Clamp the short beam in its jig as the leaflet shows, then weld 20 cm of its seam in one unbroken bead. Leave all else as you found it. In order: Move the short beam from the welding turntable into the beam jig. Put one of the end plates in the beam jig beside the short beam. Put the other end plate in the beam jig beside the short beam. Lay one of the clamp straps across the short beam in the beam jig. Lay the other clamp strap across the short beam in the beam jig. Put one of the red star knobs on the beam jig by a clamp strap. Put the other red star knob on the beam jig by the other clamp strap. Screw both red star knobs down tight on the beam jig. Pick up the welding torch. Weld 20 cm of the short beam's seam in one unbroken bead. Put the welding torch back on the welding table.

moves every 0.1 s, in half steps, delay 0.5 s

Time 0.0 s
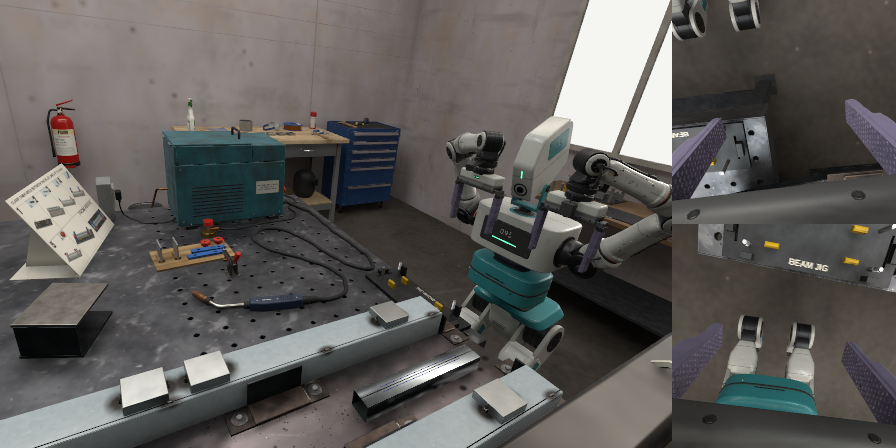C522 R619608533500600500446500584128e623560606 L660606480499600500555501416128e730566480

hold
R500496500 L500496500
R500488500e500488500 L500488500e500488500
R500476500e500474500 L500476500e502476499
R500466500e498464501 L500466500e502464499
R500456500e500460500 L500458500e498458501
R500448500e502458496 L500448500e498456504
R500450500e503458498 L500448500e498456504
R500456500e500458500 L500456500e498458501
R500460500e500458500 L500460500e500460500
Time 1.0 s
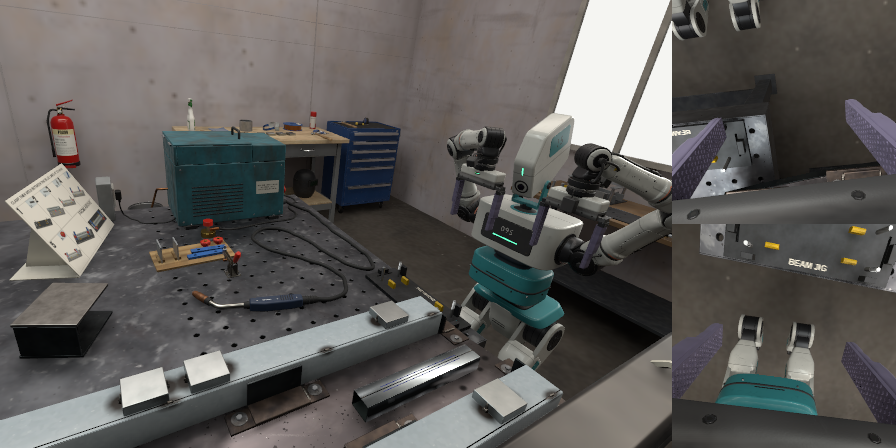C522 R619604533500600500446500584128e623557606 L660602480499600500555501416128e730564480

R500460500e500460500 L500460500e500460500
R500462500e500460500 L500462500e502460499
R500462500e498460501 L500462500e500460500
R500460500e500460500 L500460500e500460500
R500462500e500460500 L500462500e500460500
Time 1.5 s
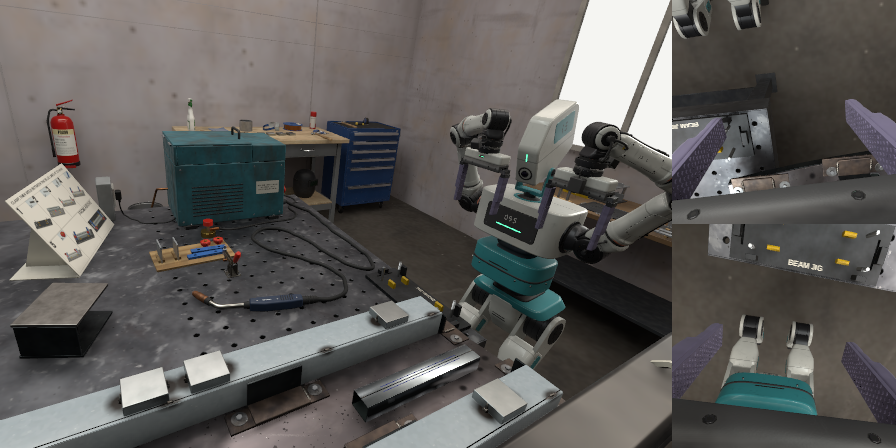C522 R619590534501600500446500584128e623544606 L660588480499600500555501416128e730549480

R500460500e500460500 L500460500e500460500
R500460500e500460500 L500460500e500460500
R500460500e500460500 L500460500e500460500
R500462500e500460500 L500462500e500460500
R500460500e500460500 L500462500e500460500
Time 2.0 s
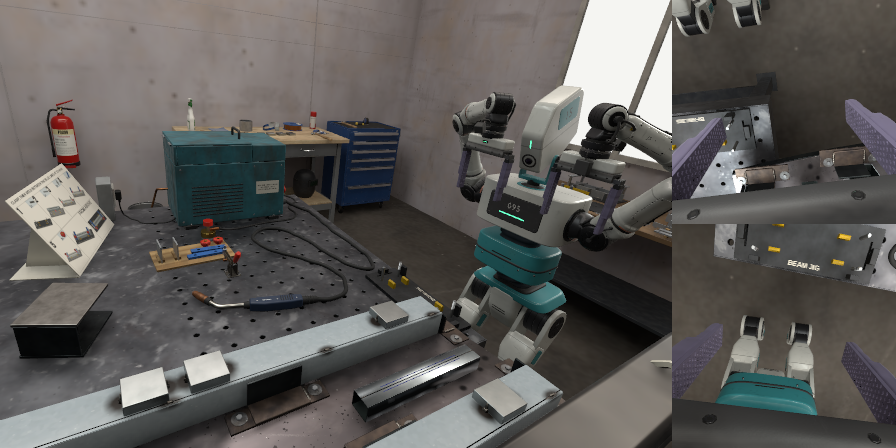C522 R619580534501600500446500584128e623535606 L660578480499600500555501416128e730541480

R500462500e498460501 L500462500e502460499
R500468500e498460504 L500468500e502462496
R500480500e498466504 L500480500e504470495
R500490500 L500492500
hold
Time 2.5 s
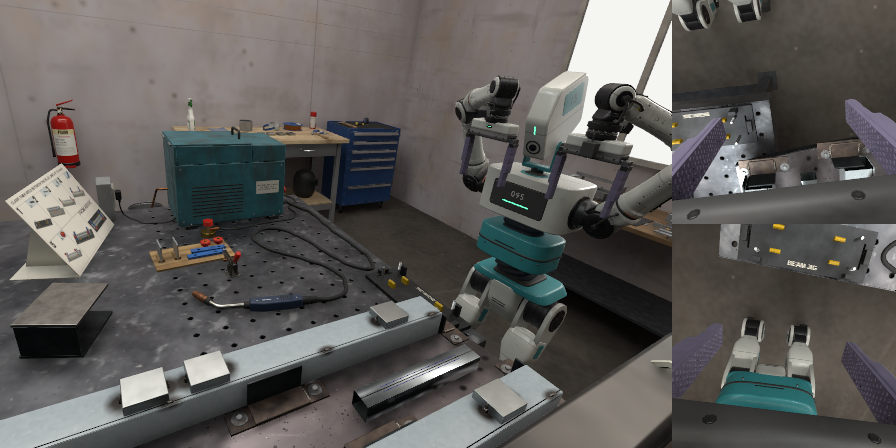C522 R619568534500600500446500584128e623522606 L660566480500600500555501416128e730527480

hold
hold
hold
hold
R500500500 L502498496500498500500
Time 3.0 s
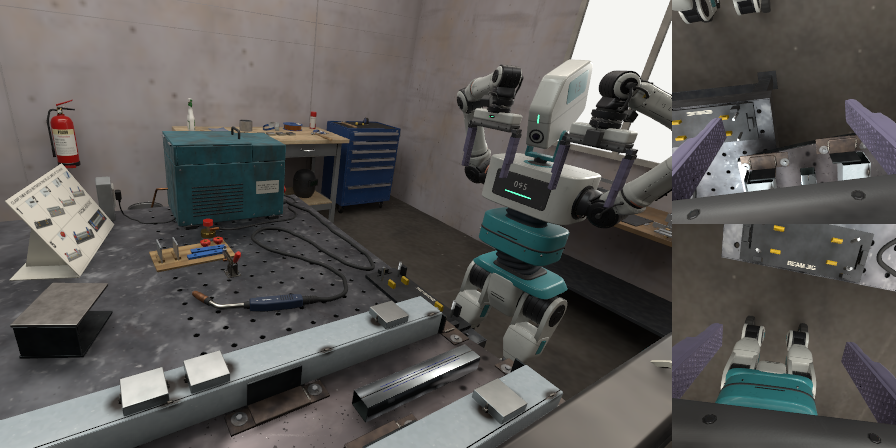C522 R619563534500600500446500584128e622515606 L660561480500600500555500416128e730521480

L507496489499496503500
L513496478499492503500
L518494471499490505500e524504502
L524494465500488507500e533504504
L531494458500484507500e539508503
L538494450498482508500e542512501
L544496444499480510500e547518500
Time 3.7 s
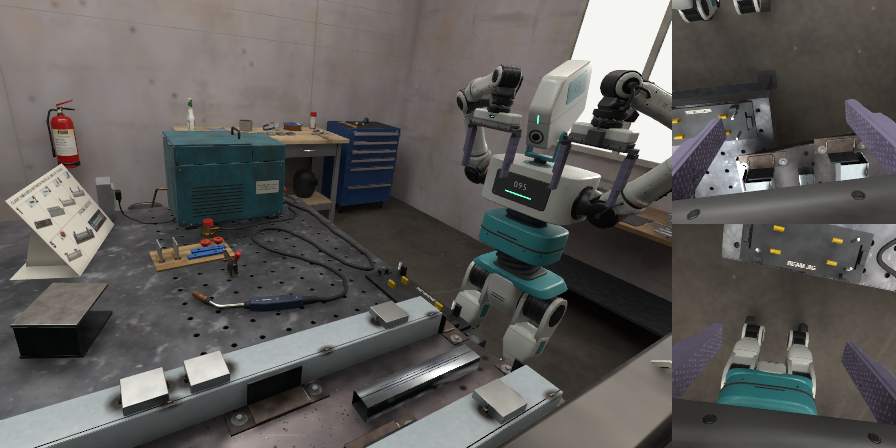C522 R619563534501600500446500584128e623515606 L661561479499600500556501417128e731522479

L550500443502478511500e551522500
L555504440502476511500e554526501
L560510437502476511500e556532500
L565518436504476511500e556540497
L566528438507476512500e555546495
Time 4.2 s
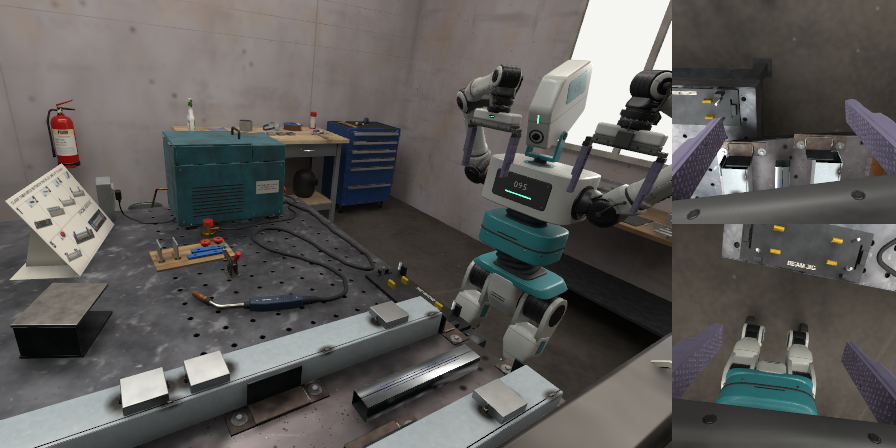C522 R619563534501600500446500584128e622515606 L669559466491600499568505427128e743525479

L565538441509478511500e554552494
L563550445511480510500e549556492
L556560449512480509500e542560489
L546568452512484509500e536564486
L534576459514488508500e528568484
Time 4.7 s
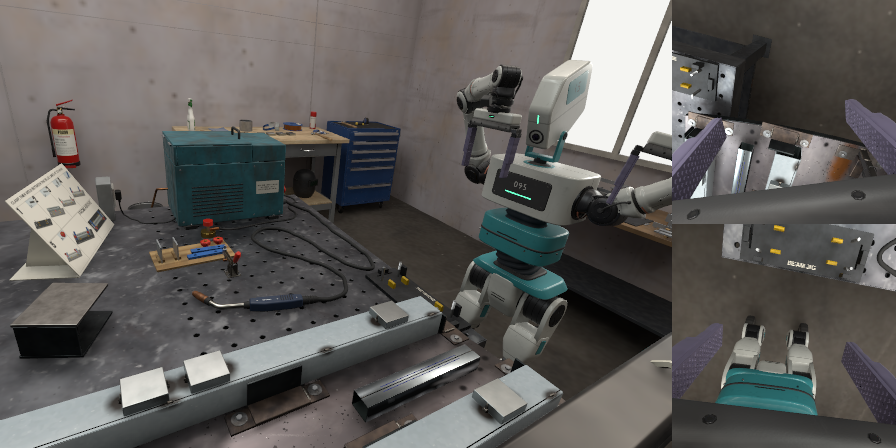C522 R619563534501600500446501584128e623515606 L684562451481598499580515442128e756533479

L522584466516490507500e518570480
L509588472515494505500e509570476
L495588480514498504500e500570472
L480586486513502502500e490566471
L467584492512506500500e479558468
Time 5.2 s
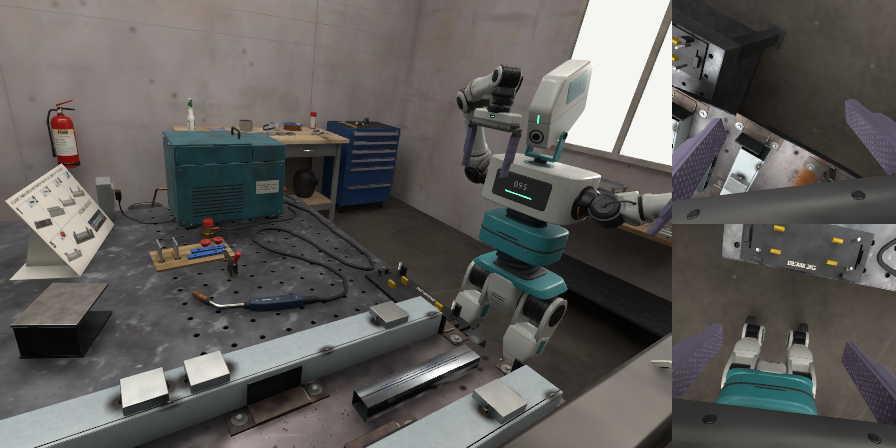C522 R619563534501600500446501584128e622515606 L699576436469595506587531461128e769550475

L457578498510510497500e472552468
L450570502507512496500e465546465
L445562505504514495500e459538466
L441554507500516493500
L442546508498516492500
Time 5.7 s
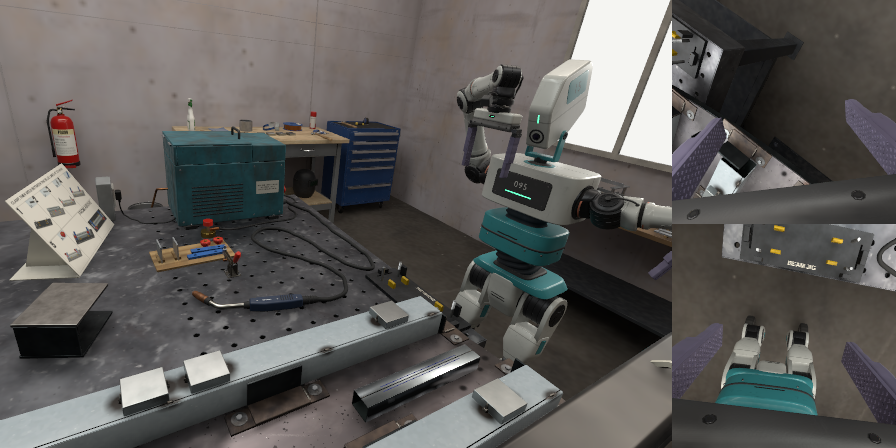C522 R619563534501600500446500584128e622515606 L700600429463591518586541469128e770569469

Re500498500 L442536508495516491500e452510473
L446528506490518492500e450498478
Re498498501 L444522503487518489500e446490476
Re498502501 L450516502487516489500e451486480
L460508498487514489500e458482488
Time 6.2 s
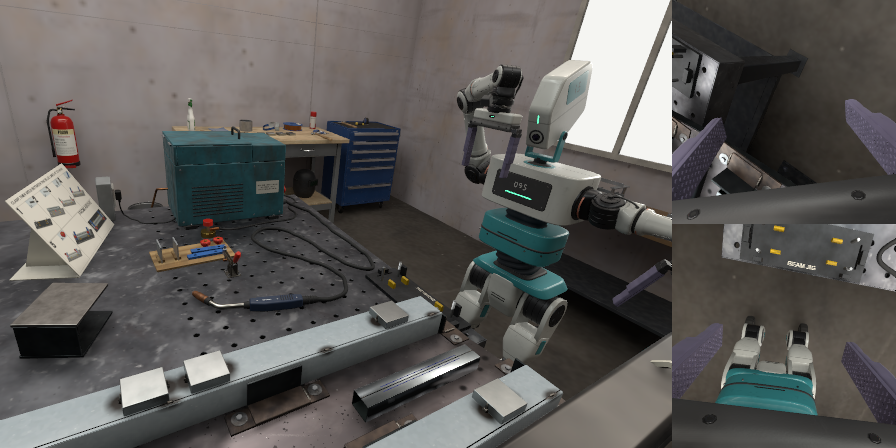C522 R619563534500600500446500584128e623515606 L686618430469591528583540461128e759581459

L467504496485514490500e458478488
L473500493485512490500e462478490
L476496491485510490500e465476493
L481492491483508491500e475476496
L485492490484508493500e477478497
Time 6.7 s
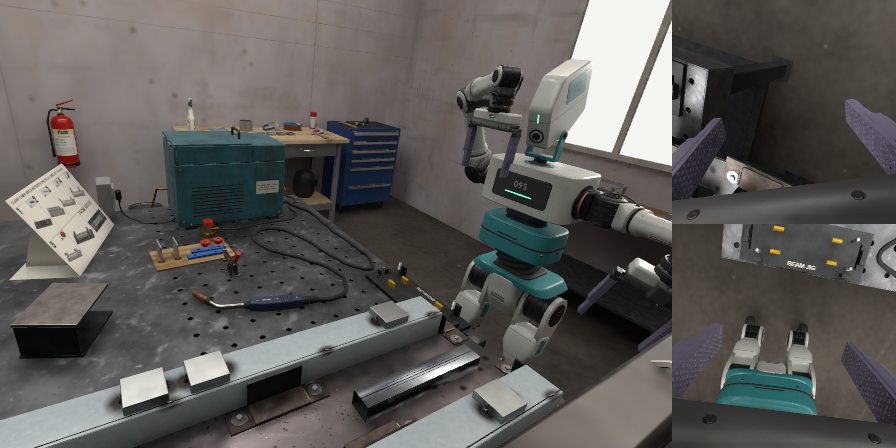C522 R619563534500600500446500584128e622515606 L671626431482596523579528445128e746581453

L488492488487506494500e481476500
L491492489490504494500
L495490491492504495500
L497494495492502495500
L497496495
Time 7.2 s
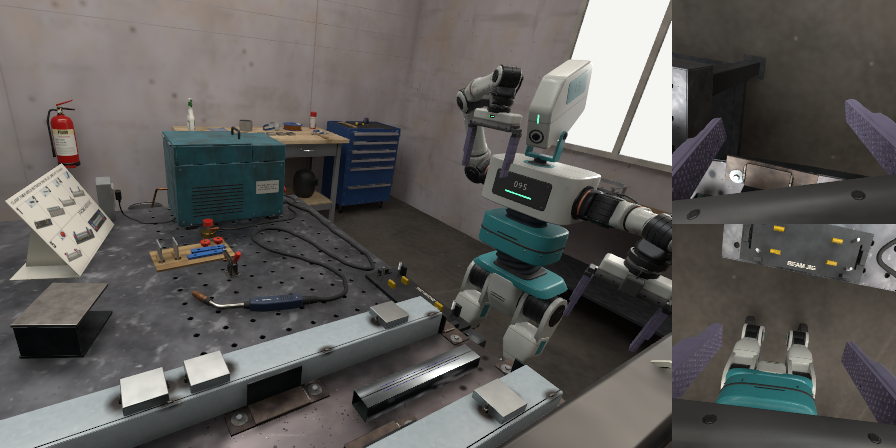C522 R619563533500600500446500584128e622515606 L664625429494599511574512434128e736574450

Le498490501
hold
hold
hold
hold
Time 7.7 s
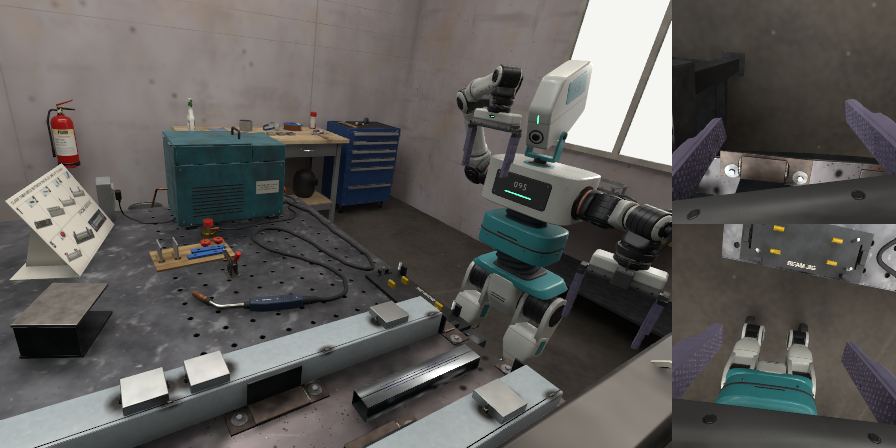C522 R619563534500600500446500584128e623515606 L661623427500600500572500430128e731570450

B503500497
B513500487
B528499473
L492502498499502498500 B543499461
L490502499 B552498452
B555497448
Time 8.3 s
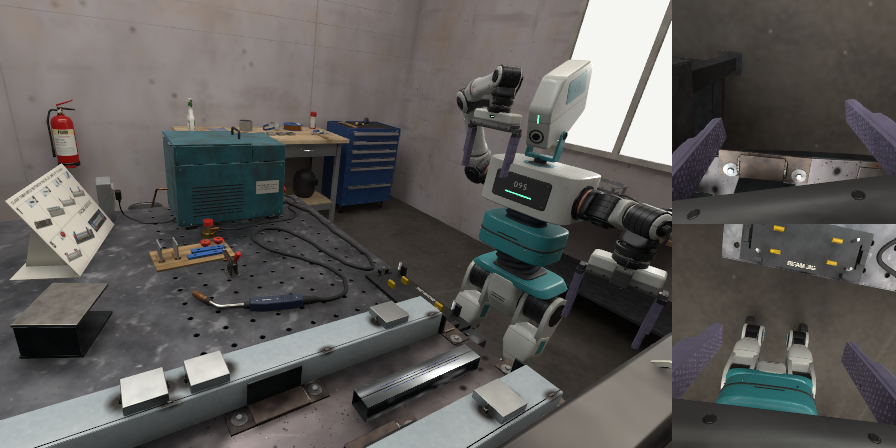C522 R619563534500600500446500584128e622515606 L661623426500600500572500430128e731569450

R499500503 B553497450
B547498456
B535499466
B520500480
L507498500
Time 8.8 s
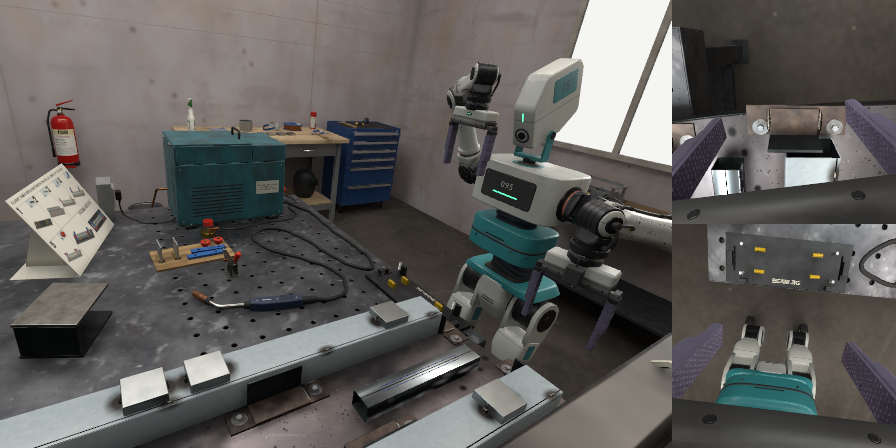C522 R595563534500600500458500591128e606515606 L623623423500600500561500421128e690569436

R511496498
R506498499
hold
L497500499
hold
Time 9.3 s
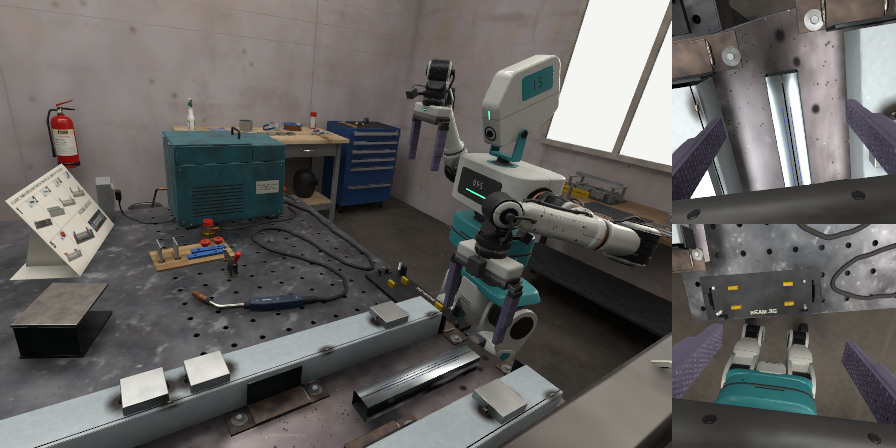C522 R572563538501600500470501595128e595515608 L585623424501600500551499414128e660569429

hold
hold
hold
L500500500500500500460
L500500500500500500460
